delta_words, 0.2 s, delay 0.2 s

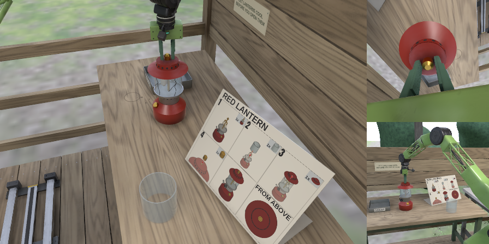R -60 527 953, 0 100 0, -99 0 -13, 30. Camera 800, 0 66 75, 100 0 0

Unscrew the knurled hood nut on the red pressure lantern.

R right 0 cw 35
